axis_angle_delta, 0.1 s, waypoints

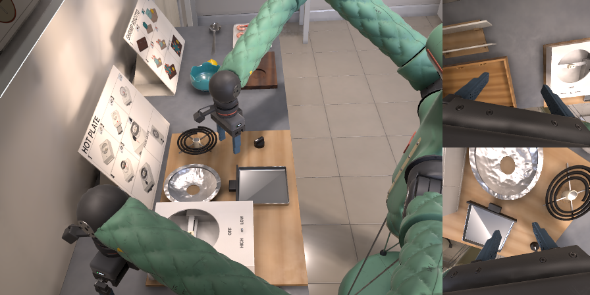R 653 136 138, 0 0 -100, 85 -52 0, 66. L 609 707 284, 0 0 -100, 0 -100 0, 110. Camera 210 1043 1053, 34 -65 -68, -91 -40 -7

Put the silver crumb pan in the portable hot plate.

right position: -0.9 2.1 -1.8; rotation: 0.02 0.02 -1.00 15.5
left position: 0.0 0.0 0.0; rotation: 0.43 -0.90 -0.05 0.1
